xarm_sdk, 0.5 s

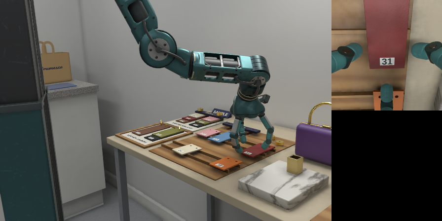R 491 -5 846, 7 0 -100, -14 -99 -1, 70, tips 0 -43 153, 38 22 153, -37 21 152. Base. Camera 4 -830 1193, 26 93 -24, 96 -28 -4
arm.set_servo_cartesian([491.5, -4.7, 845.8, -179.3, -4.1, -7.9])
arm.set_gripper_position(402)
arm.move_thumb(0.0, -43.3, 152.6)
arm.move_index(37.7, 21.8, 152.5)
arm.move_middle(-37.1, 21.4, 152.5)
base.move(0.0, 0.0, 0.0)

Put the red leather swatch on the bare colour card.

arm.set_servo_cartesian([494.0, -4.5, 823.1, -180.0, -0.2, -7.7])
arm.move_thumb(0.0, -42.9, 152.7)
arm.move_index(38.4, 22.1, 152.9)
arm.move_middle(-37.1, 21.9, 152.5)
base.move(0.1, 0.0, 0.0)
